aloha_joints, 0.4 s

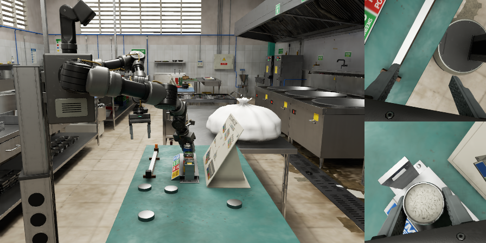R joints 77 -9 -109 53 -41 -12 -69, 642 113 62, 38 32 -87, 65 -76 0, 53. L joints 102 27 -125 131 -45 -11 -88, 377 134 152, -2 -26 -97, -100 6 0, 80. Torso joints 823. Base. Camera 57 -1423 543, 33 92 -19, 94 -34 0
[1.788, 0.463, -2.180, 2.292, -0.790, -0.190, -1.527, 0.73, 1.347, -0.162, -1.909, 0.932, -0.715, -0.209, -1.201, 0.48, 0.823, 0.000, 0.000, 0.000]

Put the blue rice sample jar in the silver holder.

[1.788, 0.463, -2.180, 2.292, -0.790, -0.191, -1.527, 0.73, 1.315, -0.170, -1.924, 0.895, -0.679, -0.202, -1.224, 0.40, 0.823, 0.000, 0.000, 0.000]
